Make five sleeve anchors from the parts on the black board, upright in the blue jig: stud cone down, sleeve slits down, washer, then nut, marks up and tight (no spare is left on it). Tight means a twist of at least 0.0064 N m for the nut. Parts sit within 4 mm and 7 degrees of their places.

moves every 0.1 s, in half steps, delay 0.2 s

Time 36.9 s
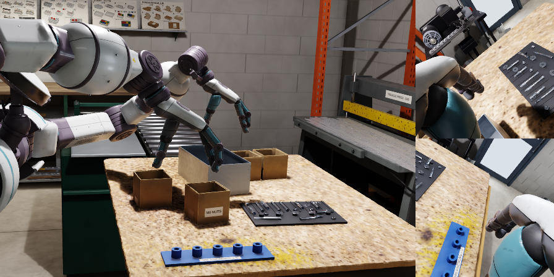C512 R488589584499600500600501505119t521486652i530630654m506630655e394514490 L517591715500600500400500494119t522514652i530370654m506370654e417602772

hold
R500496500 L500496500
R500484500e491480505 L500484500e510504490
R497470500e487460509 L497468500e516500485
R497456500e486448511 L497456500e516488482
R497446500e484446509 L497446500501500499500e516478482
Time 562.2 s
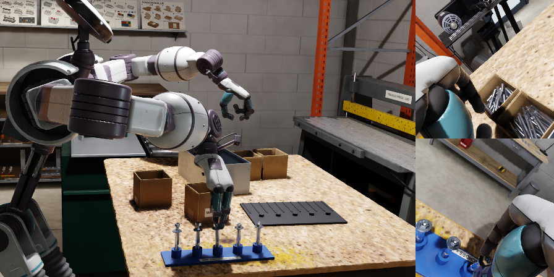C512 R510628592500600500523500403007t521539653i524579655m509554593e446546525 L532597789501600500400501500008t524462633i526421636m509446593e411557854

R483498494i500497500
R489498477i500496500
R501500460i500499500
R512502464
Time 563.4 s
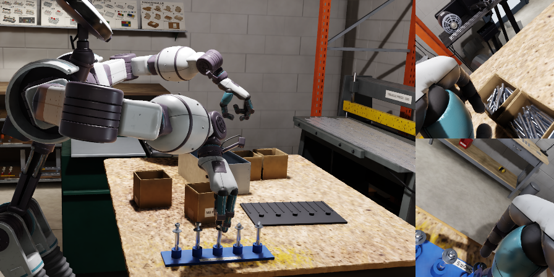C512 R514629587499600500523500403009t521536654i524577655m509554593e443547524 L532598790500600500400500500008t524462633i526421636m509446593e411556854

R493502539t500501500
R485494536
R475500518
R476502501
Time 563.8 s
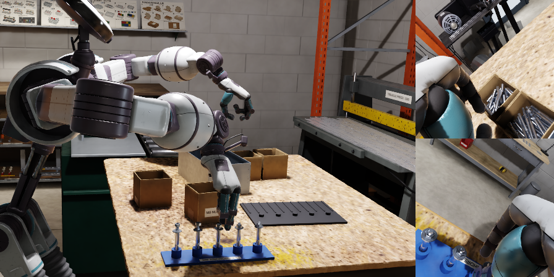C512 R513629593499600500523500403007t522539653i524577655m509554593e448546526 L532597790500600500400500500008t524462633i526421636m509446593e411557854

R480500491
R483502491
R483500499
R482500501
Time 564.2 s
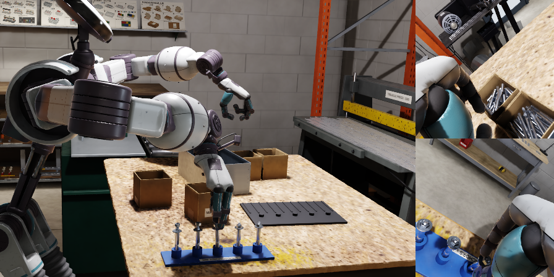C512 R509629592499600500523500403008t522539653i523579655m509554593e446547525 L532597789500600500400500500008t524462633i526421636m509446593e411557854

R480500494i500497499
R489500477e472502485
R501500460e464502482 Le500500497
R512500464i500500501
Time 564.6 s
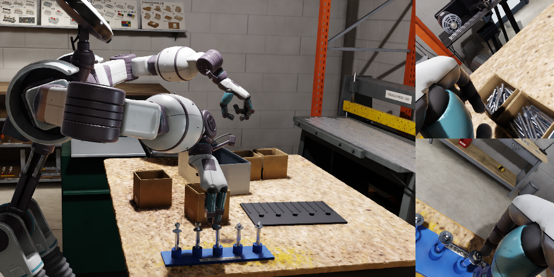C512 R506629590499600500523500403007t522539653i524577655m509554593e442548523 L532598790500600500400500500008t524462633i526421636m509446593e411557855

R522498482
R521506499i500501500
R522500512
R521498511
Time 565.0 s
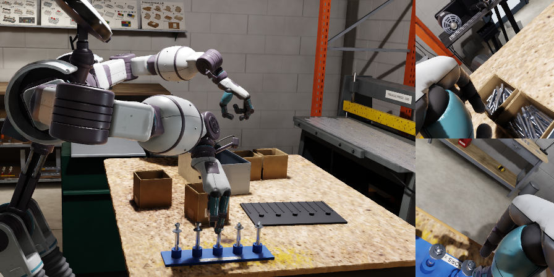C512 R509629585499600500523501403007t521539653i524577655m509554593e440548522 L532598789500600500400500500008t524462633i526421636m509446593e411557854

R521498502
R521500499
R518502505t502503499
R509502522t501503499
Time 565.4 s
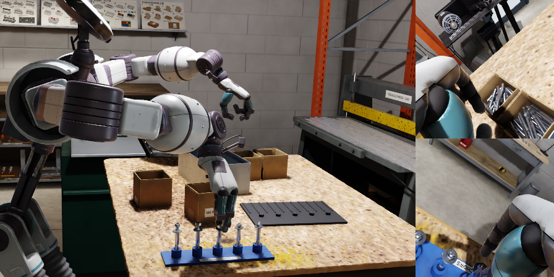C512 R514629587499600500523500403009t521537654i524578655m509554593e443548524 L532598790500600500400500500008t524462633i526421636m509446593e411557855

R495500538e529490516
R483498535e522488515
R477498519t499499500
R476500501
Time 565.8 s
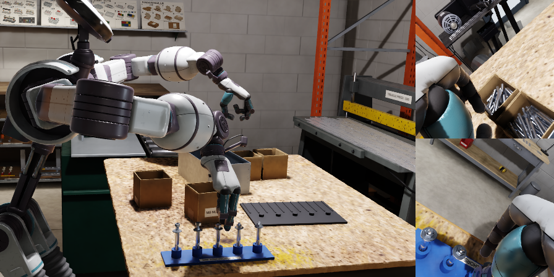C512 R514629592499600500523500403006t522539653i524578655m509554593e447547526 L532598789500600500400500500008t524462633i526421636m509446593e411557854

R479502489
R483502491
R483502499i500498500
R482500501
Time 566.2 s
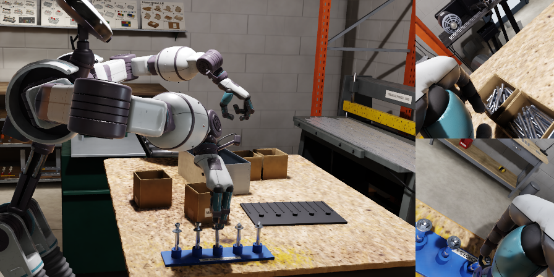C512 R509629592499600500523500403008t521539653i524579655m509554593e446547525 L532598789500600500400500500008t524462633i526421636m509446593e411557854

R482498495i500497499
R488500493i500496499
R495500494
Ri500500501
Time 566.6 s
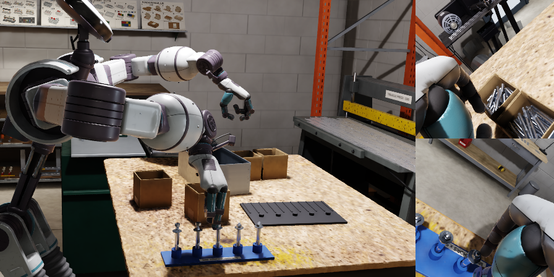C512 R506629591499600500523500403007t521539653i524577655m509554593e443548523 L532598790500600500400500500008t524462633i526421636m509446593e411557855

Ri500501500
hold
R503500486
R505500465
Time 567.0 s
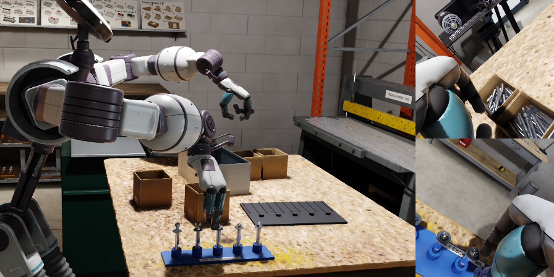C512 R506629591499600500523500403007t521539653i524577655m509554593e443548523 L532598789500600500400500500008t524462633i526421636m509446593e411557854

R512500464
R520500481
R523500501e514492506
R521500513e525486515
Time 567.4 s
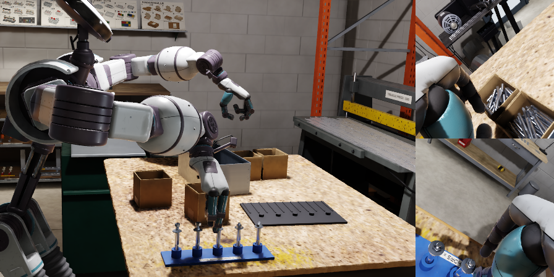C512 R508629585499600500523501403007t521539653i524577655m509554593e438549521 L532597789501600500400501500008t524462633i526421636m509446593e411556854

R521500511
R524496502
R517508498t502502500
R518500505
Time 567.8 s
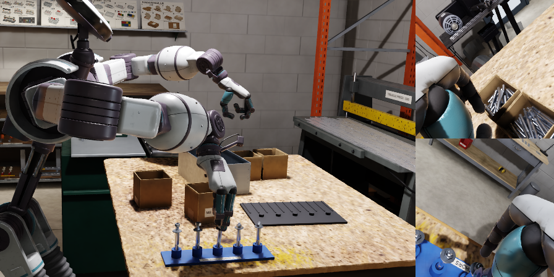C512 R512629587499600500523500403008t520537653i524577655m509554593e443547523 L532598790500600500400500500008t524462633i526421636m509446593e411556854

R509500522
R496500539
R483500535
R477498519
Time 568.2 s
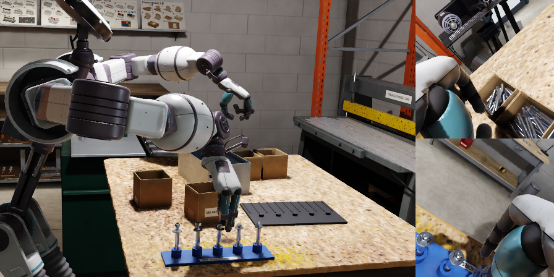C512 R514629591499600500523500403006t522539653i524577655m509554593e447547526 L532598789500600500400500500008t524462633i526421636m509446593e411556854

R477500499t500499500
R482500490
R483502491e486498494
R480500499e490496495 Le500504500
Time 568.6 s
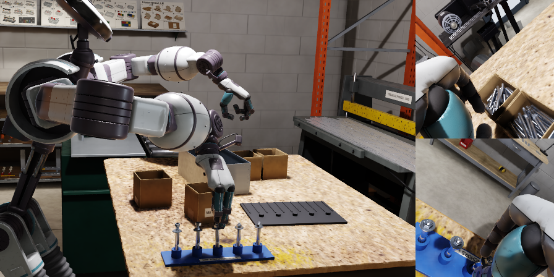C512 R510629592499600500523500403007t522539653i524578655m509554593e446547525 L532598789500600500400500500008t524462633i526421636m509446593e411556854

R482500501
R480502494i500498500
R491496478i500497500
R501500460
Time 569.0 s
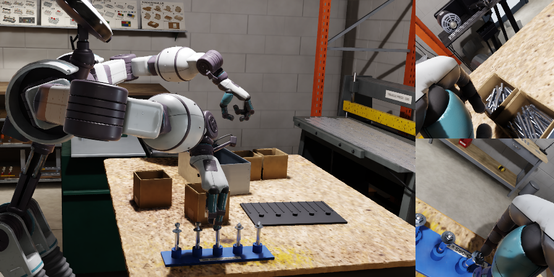C512 R506629592499600500523500403008t522538653i524578655m509554593e443547524 L532598790500600500400500500008t524462633i526421636m509446593e411557854

R511502462
R520500481i500501500
R523500501i500501500
R521500513
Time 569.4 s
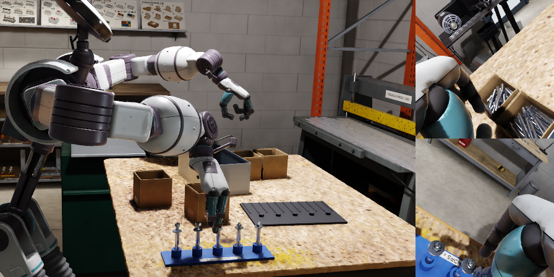C512 R508629585499600500523501403007t522538653i523577655m509554593e438549521 L532597789501600500400501500008t524462633i526421636m509446593e411557854

R521500511
R523500501t501501500e515492508
R521500499t501502500e514490509 Le500502500
R518500505e517494509
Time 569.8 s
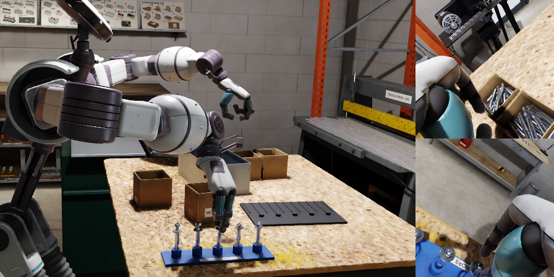C512 R512629587499600500523500403009t521537653i524577655m509554593e442548523 L532598790500600500400500500008t524462633i526421636m509446593e411557854

R509498522t500504500e522492512
R492508538t500501500e533494521
R485496536
R480498519
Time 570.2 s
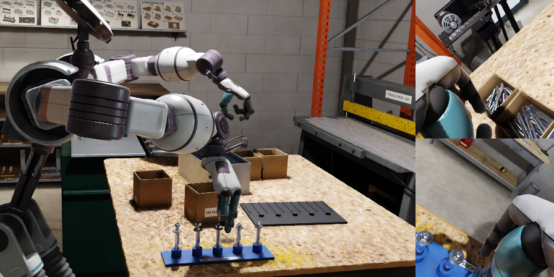C512 R514629589499600500523500403006t522539653i524578655m509554593e446547525 L532598789500600500400500500008t524462633i526421636m509446593e411557854

R475506499
R482498490
R483500491
R480500499
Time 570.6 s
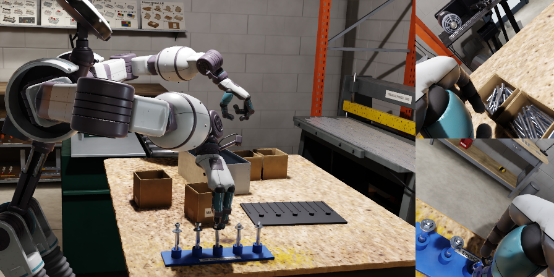C512 R510629592499600500523500403007t522539653i524579655m509554593e446546525 L532598789500600500400500500008t524462633i526421636m509446593e411556854

R480500499i500498499
R482500495i500497499
R491500478i500497499
R501500460
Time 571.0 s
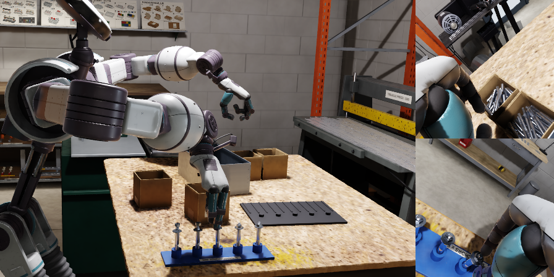C512 R506629592499600500523500403007t522539653i523578655m509554593e443547524 L532598790500600500400500500008t524462633i526421636m509446593e411556854

R511500462i500500501
R520500481
R523500501i500501500
R521500513e524490511
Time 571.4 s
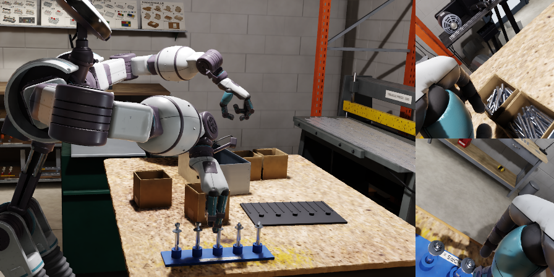C512 R508629585499600500523501403006t522539653i523577655m509554593e438549521 L532597789501600500400501500008t524462633i526421636m509446593e411556854

R521500511e522488512 Le501506501
R523498501
R524494499
R517506503
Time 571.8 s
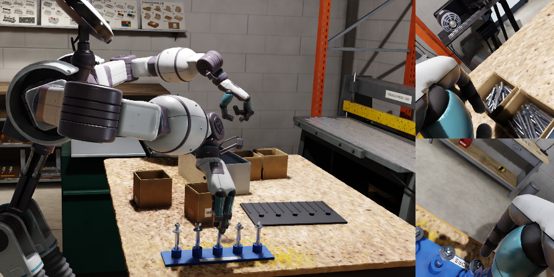C512 R512629587499600500523500403008t520537654i524578655m509554593e442548523 L532598790500600500400500500008t524462633i526421636m509446593e411558854

R509502522
R496500539
R483500538
R477498519
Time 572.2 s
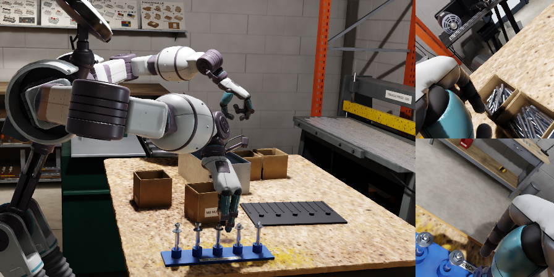C512 R514629591499600500523500403007t521539653i524578655m509554593e447547526 L532598789500600500400500500008t524462633i526421636m509446593e411557854

R477498499
R481500488e482500490
R483500491e486494494
R482502501i500499500e490500493
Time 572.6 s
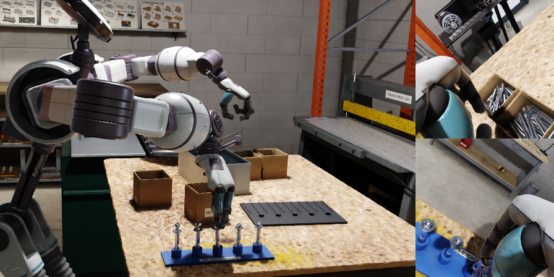C512 R510629593499600500523500403007t521539653i524578655m509554593e447547526 L532598790500600500400500500008t524462633i526421636m509446593e411557855

R482498501i500498500e489502494 Le500496500
R480504494e485508492
R488496493i500496500 Le497492500
R492506494i500499500e496502498
